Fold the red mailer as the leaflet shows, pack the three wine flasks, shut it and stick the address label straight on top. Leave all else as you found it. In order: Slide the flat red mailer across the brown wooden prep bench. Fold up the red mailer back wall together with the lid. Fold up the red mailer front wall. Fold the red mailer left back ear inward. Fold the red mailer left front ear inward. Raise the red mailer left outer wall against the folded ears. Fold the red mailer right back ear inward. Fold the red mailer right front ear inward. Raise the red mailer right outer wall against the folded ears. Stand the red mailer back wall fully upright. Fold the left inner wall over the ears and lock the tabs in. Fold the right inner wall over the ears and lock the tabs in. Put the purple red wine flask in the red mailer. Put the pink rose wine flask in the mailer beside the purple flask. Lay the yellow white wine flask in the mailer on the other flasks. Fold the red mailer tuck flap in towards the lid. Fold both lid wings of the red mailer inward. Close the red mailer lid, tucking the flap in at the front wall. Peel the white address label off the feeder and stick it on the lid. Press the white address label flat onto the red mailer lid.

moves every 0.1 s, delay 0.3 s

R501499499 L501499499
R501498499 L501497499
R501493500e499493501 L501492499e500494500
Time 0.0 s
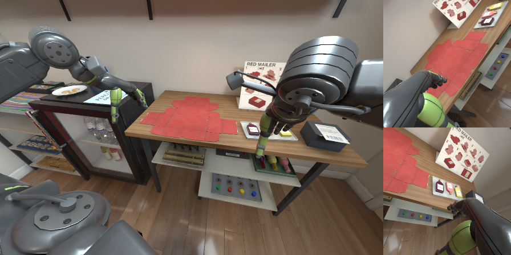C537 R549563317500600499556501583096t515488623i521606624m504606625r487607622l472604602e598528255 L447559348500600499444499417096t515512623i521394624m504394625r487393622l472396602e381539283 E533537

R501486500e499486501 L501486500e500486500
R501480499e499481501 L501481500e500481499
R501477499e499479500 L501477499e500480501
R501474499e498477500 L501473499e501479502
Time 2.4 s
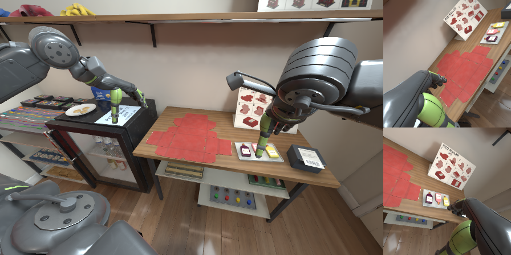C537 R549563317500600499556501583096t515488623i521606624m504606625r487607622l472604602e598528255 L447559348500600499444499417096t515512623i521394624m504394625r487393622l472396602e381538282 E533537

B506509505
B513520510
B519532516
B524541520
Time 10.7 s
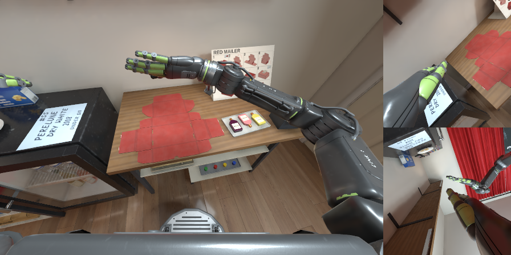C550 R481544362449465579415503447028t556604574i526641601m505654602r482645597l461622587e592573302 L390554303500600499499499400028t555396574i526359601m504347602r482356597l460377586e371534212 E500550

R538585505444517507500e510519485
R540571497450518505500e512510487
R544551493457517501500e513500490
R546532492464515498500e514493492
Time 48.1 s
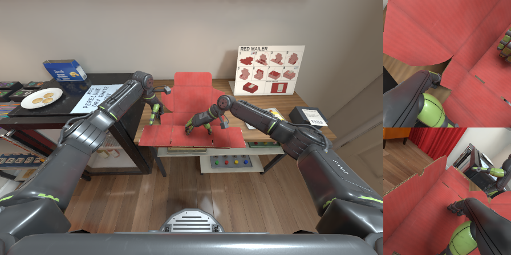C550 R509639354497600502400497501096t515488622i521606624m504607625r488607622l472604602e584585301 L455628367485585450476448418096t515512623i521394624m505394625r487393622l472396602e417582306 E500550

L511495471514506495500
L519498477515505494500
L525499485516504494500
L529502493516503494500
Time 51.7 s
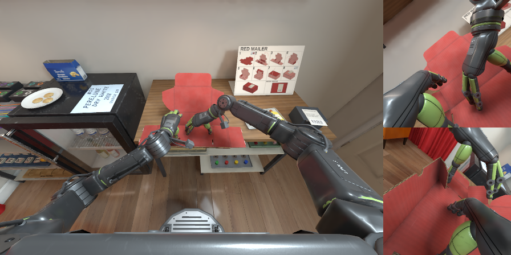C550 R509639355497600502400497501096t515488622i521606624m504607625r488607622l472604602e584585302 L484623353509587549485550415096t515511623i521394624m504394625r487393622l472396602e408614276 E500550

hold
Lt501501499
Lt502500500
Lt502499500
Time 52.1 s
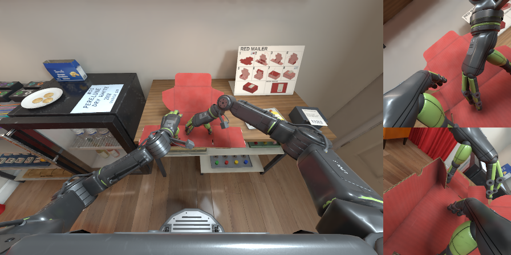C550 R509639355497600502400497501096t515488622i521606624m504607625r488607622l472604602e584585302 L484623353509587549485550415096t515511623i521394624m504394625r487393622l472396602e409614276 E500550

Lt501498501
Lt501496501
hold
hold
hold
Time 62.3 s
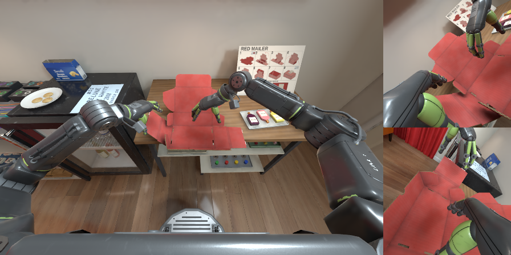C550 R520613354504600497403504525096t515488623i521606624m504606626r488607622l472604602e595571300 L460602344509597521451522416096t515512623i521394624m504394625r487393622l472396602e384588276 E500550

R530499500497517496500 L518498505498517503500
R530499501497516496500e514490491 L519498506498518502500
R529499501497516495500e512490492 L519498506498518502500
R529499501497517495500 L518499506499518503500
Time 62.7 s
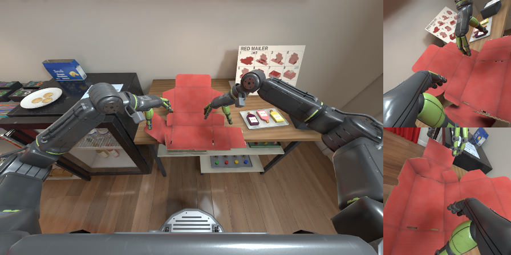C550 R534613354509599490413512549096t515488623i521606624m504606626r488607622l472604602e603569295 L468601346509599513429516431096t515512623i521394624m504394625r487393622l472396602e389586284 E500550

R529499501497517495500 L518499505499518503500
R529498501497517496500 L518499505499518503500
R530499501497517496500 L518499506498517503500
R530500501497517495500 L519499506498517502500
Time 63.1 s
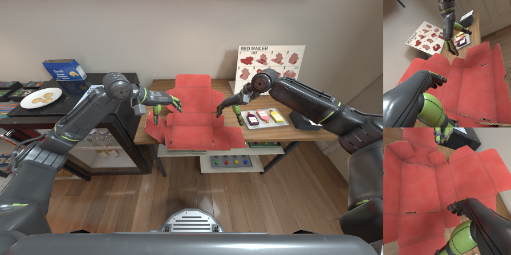C550 R547613355512598482430521568096t515488623i521606624m504606626r488607622l472604602e608565291 L477601349508599508412510453096t515512623i521394624m504394625r487393622l472396602e397585293 E500550

R529499501497516495500 L518499506499518502500
R527499501498515495500 L518501505499518503500
R515499500499509497500 L518505505499518503500
L517512505499516502500
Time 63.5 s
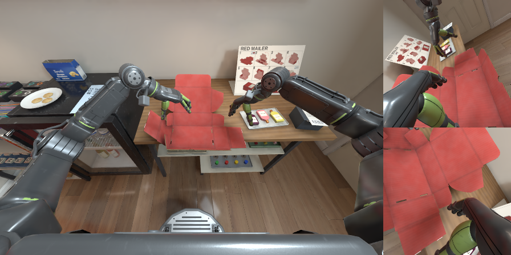C550 R560613355513596474451529582096t515488623i521606624m504606626r488607622l472604602e611564287 L485601352505600503403506478096t515512623i521394624m504394625r487393622l472396602e407583301 E500550

R499498499 L511529504499511502500
L505538502500506501500
L501526500500503500500
hold
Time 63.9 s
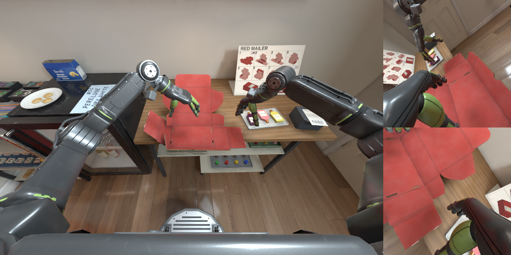C550 R564613355513595472459531586096t515488623i521606624m504606626r488607622l472604602e612563286 L492608354501600500400501501096t515512623i521394624m504394625r487393622l472396602e417582306 E500550

hold
hold
hold
hold
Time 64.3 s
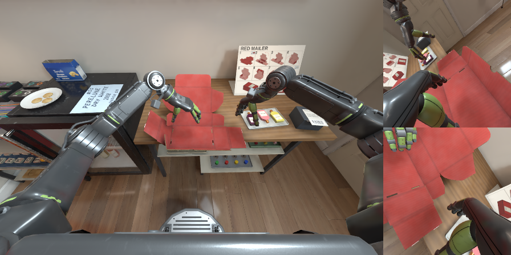C550 R564613355513595472458531586096t515488623i521606624m504606626r488607622l472604602e612563286 L492615354501600500400501504096t515512623i521394624m504394625r487393622l472396602e419585305 E500550

L498499498
R498499499
L498498498
hold
hold
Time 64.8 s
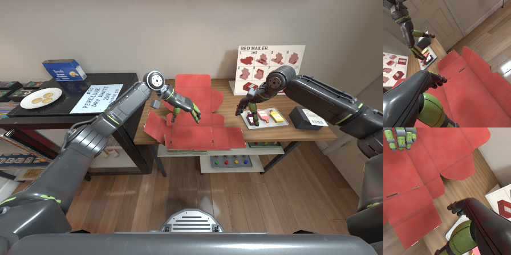C550 R564613355513595472458531586096t515488623i521606624m504606626r488607622l472604602e612563286 L492615354501600500400501504096t515512623i521394624m504394625r487393622l472396602e418585305 E500550

L499502499
L499519499
L499536498
L498540498
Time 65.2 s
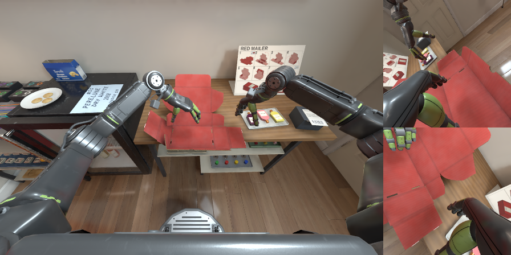C550 R564613355513595472458531586096t515488623i521606624m504606626r488607622l472604602e612563287 L492615354501600500400501504096t515512623i521394624m504394625r487393622l472396602e418585305 E500550

L498535498
L499527498
L499520499
L499515499
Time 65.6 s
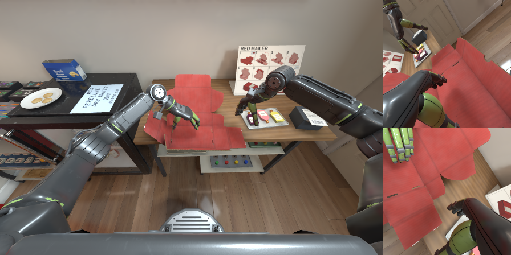C550 R564613355513595472458531586096t515488623i521606624m504606626r488607622l472604602e612563286 L492631354501600500400501504096t515512623i521394624m504394625r487393622l472396602e419593301 E500550

L499512499
L499511499
L498512499
L498513498m499499501
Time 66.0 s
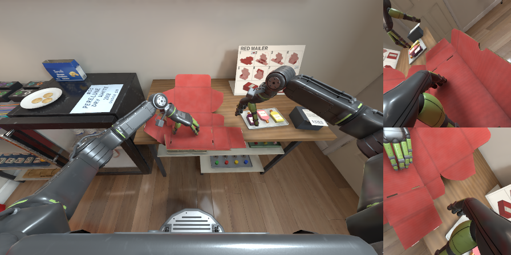C550 R564613355513595472458531586096t515488623i521606624m504606626r488607622l472604602e612563287 L492638354502600500400502504096t515512623i521394624m505394625r487393622l472396602e420596300 E500550

Le500501500
hold
Lt500497501m498498502
R498501502499501500500 Lm498497502
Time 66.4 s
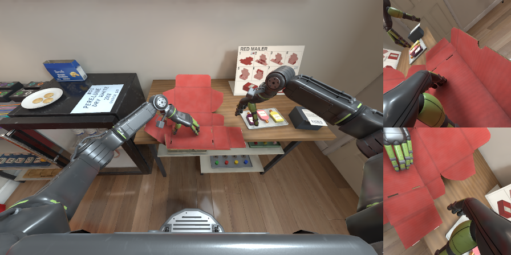C550 R564613356513595473458530586096t515488623i521606624m504606626r488607622l472604602e612563288 L492639355503600501400503504096t515514622i521394624m505395624r487393622l472396602e420596301 E500550

R492511510495506498500 L497513499499500503500t500496501
R485523519490511496500
R483529525487513496500 L498514499m497497501
R482529526488512496500e454504533 Lm497497501
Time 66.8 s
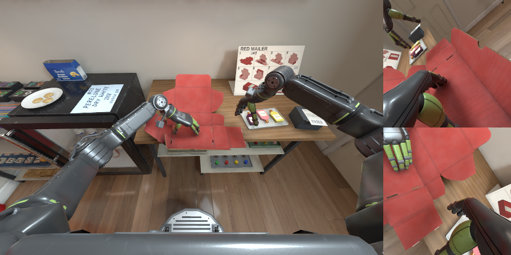C550 R563615358513594469462534586096t515488623i521606624m504606626r488607622l472604602e609564291 L492638355503600501400503504096t515513623i521394624m505395625r487393622l472396602e420595301 E500550

R479524519491509496500e458504525
R476516510495506497500 Lt499496502m497496501
R476508499 Lm496496501
R479498490502501500500
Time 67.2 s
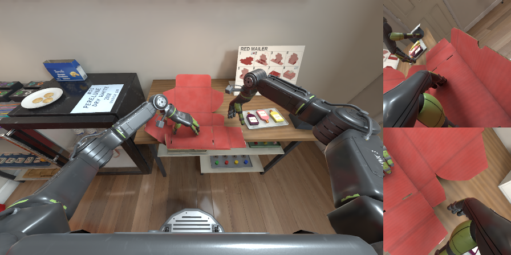C550 R553628367511585449481552583096t515488623i521606624m504606626r488607622l472604602e591567304 L492639355503600501400503505096t516513622i521394624m505395625r487393622l472396602e420595301 E500550

R488488480504499501500 L499514498499499504500t499496501
R495484474506497502500 Lm496496500
R495488471510496503500 Lt499496501
R491496469513495504500 Lt499496501m495496500
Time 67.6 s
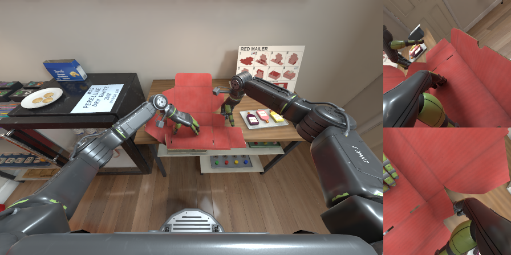C550 R546627363511586451482550585096t515488623i521606624m504606626r488607622l472604602e590568305 L492638355503600501400503504096t516513623i521394624m505394626r487393622l472396602e420595301 E500550

R481498475516494505500e524502482
R473498484517495506500i500498501 Lt499495501
R469502493516497506500
R470507500515499505500 Lt499494501
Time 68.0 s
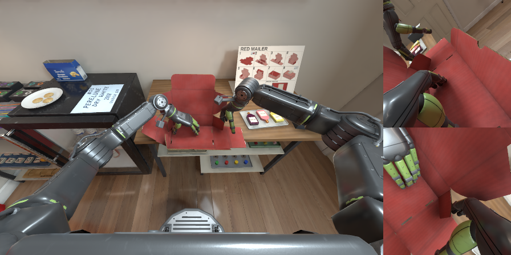C550 R539624351508596473472528592096t515488623i521606624m504606626r488607622l472604602e602568296 L492639355502600501400502504096t515513622i521394624m503392625r487393622l472396602e420595301 E500550

R474510505513499505500i502500500 Lt499493502
R480511506511499504500 Lt499492502m499500502
R489508504i502503499 Lm499501502
R500502500503500501500 Lt499494501m500502502
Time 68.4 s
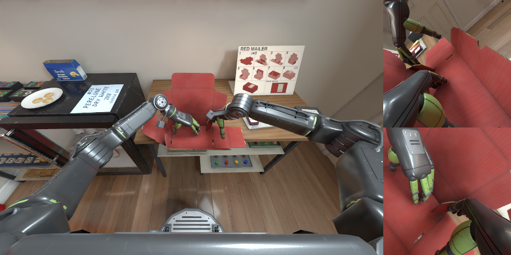C550 R529627352502600493470507595096t515488623i520603625m504606626r488607622l472604602e602573295 L492639355502600501400502504096t515513622i521394624m502391624r487393622l472396602e420595301 E500550

R518497492507503502500i501505498 Lt499495501
R533493485513507504500 Lm500503502
R537493480516508505500i500505498 Lm499504502
R533496479517508504500i499503499 Lm500505502
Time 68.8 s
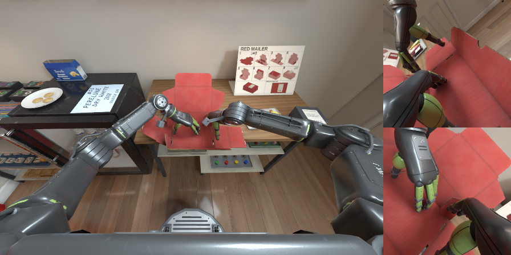C550 R529628351499600503471497596096t515488623i522604625m504606626r488607622l472604602e605576292 L492639355502600501400502504096t516513622i521394624m503390625r487393622l472396602e421595301 E500550

R526500480517508503500i499502499e522505465
R519504481517509502500 Lt498495501m500506502
R516506481516509502500
R512506482516508502500 Lm500507502
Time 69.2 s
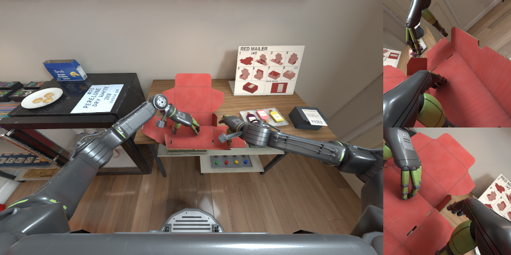C550 R542626343496596529484471594096t515488623i521606624m504606626r488607622l472604602e618578275 L492639355502600502400502504096t516513622i521394624m503391625r487393622l472396602e420595301 E500550

R500508488513506502500
R486509495508504501500 Lm500507502
R481504506505503500500 Lm501508502
R482497515504502500500
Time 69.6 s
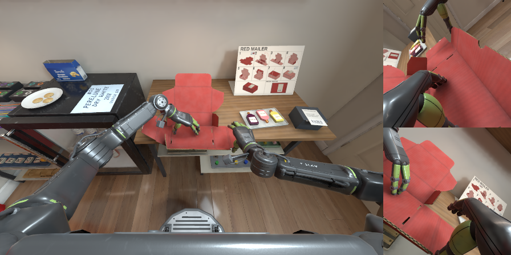C550 R545629336497586552497448586096t515488623i521606624m504606626r488607622l472604602e619585266 L492639355502600502400502503096t515513622i521394624m503391625r487393622l472396602e420595302 E500550

R488489522503502500500
R493484525502502500500e489497519 Lm501509503
R489484526497501500500
R482487525492500499500 Lm501510503
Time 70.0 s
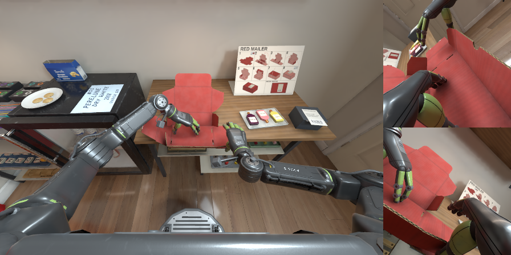C550 R540627342499583556499444583096t515487623i521606624m504606626r488607622l472604602e613591272 L492639355502600502400502503096t515513622i521394624m503391625r487393622l472396602e420595301 E500550

R474490518494498499500t501502501 Lt497494501
R470492509498496500500
R470495501500495500500t502502501 Lm501511503
R471499496500496500500e483505513
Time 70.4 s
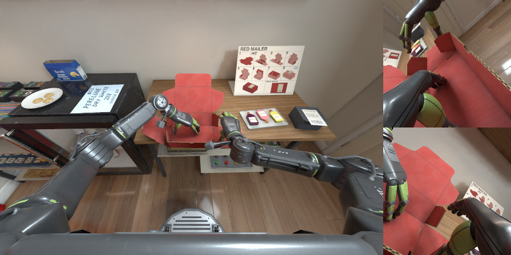C550 R532622351499586551499449586096t514487623i521606624m504606626r488607622l472604602e606590282 L492639355502600502400502503096t516513622i521394624m504392625r487393622l472396602e420595301 E500550

R474503492500496500500
R479505491500497500500t502500500 Lm501512503
R488504493 Lm501512502
Rt502499500 Lm501513502
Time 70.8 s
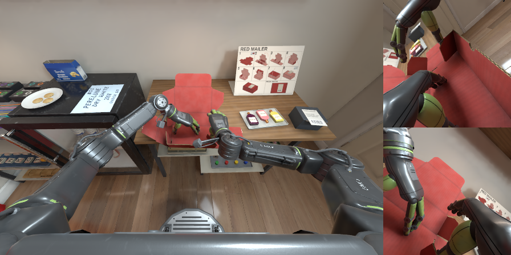C550 R520622350496586550493449586096t515489623i521606624m504606626r488607622l472604602e599593288 L492639355502600502400502503096t515513622i521394624m504392625r487393622l472396602e420595301 E500550

R500500500t502498499
hold
Rt501498499 Lm501513503
Lm500514503
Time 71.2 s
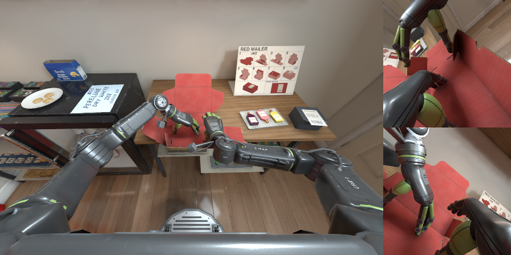C550 R517623349495586550491450586096t516489623i521606624m504606626r488607622l472604602e597594288 L492639355502600502400502503096t515513622i521394624m504392625r487393622l472396602e420595301 E500550

R500500501t500499500
R501501501
Rt500499500
Lm501515503
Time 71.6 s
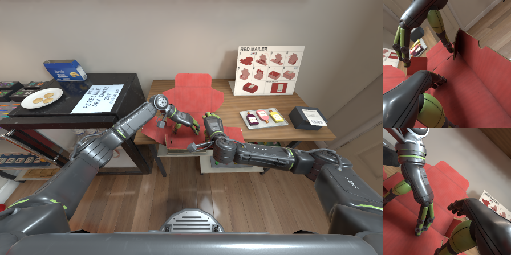C550 R517623349495586550492450586096t516488623i521606624m504606626r488607622l472604602e597594288 L492639355502600502400502503096t515513622i521394624m504392625r487393622l472396602e420595301 E500550

hold
Lm501515502
Rt500498499
Lm501516502
hold
Rt502499499
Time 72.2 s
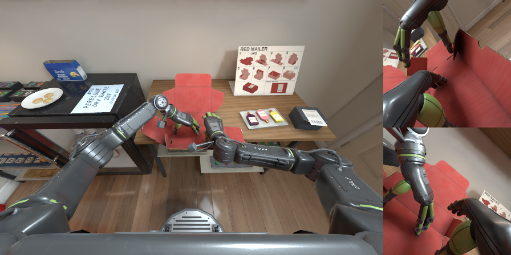C550 R517623349495586550492450586096t516488623i521606624m504606626r488607622l472604602e597594288 L492639355502600502400502503096t515513622i521394624m504392625r487393622l472396602e420595301 E500550

Rt502499500
Rt502499500
Lm501516503
hold
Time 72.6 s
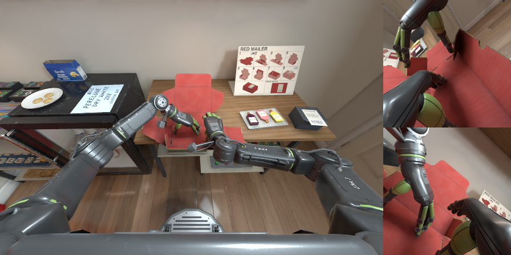C550 R517623349495586550492450586096t516487622i521606624m504606626r488607622l472604602e597594288 L492639355502600502400502503096t515513622i521394624m504393625r487393622l472396602e420595301 E500550

Rt500500499
hold
Rt501500500
Lm501516503
